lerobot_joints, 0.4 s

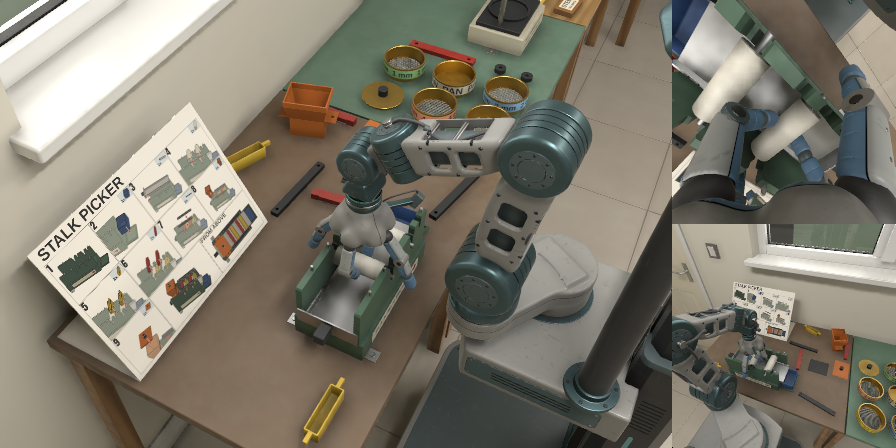R joints -58 60 -14 139 0 55 -93, 376 131 107, 0 0 -100, 0 100 0, 29, tips 0 -23 156, 97 0 156, 0 25 157, -98 0 156. Torso joints 509. Camera 43 846 1115, 31 -58 -75, -88 -47 0
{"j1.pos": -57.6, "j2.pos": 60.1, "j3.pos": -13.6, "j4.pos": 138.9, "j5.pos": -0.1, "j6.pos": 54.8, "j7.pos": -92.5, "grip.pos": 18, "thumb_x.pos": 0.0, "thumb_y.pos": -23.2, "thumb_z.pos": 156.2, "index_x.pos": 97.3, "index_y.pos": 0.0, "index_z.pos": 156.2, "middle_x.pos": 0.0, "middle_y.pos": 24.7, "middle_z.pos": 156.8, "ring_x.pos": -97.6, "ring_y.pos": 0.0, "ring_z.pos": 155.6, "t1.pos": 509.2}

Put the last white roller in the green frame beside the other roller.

{"j1.pos": -57.6, "j2.pos": 60.1, "j3.pos": -13.6, "j4.pos": 138.9, "j5.pos": -0.1, "j6.pos": 54.9, "j7.pos": -92.5, "grip.pos": 26, "thumb_x.pos": 0.0, "thumb_y.pos": -31.4, "thumb_z.pos": 156.6, "index_x.pos": 103.7, "index_y.pos": 0.0, "index_z.pos": 152.7, "middle_x.pos": 0.0, "middle_y.pos": 32.6, "middle_z.pos": 157.2, "ring_x.pos": -104.1, "ring_y.pos": 0.0, "ring_z.pos": 152.1, "t1.pos": 509.2}
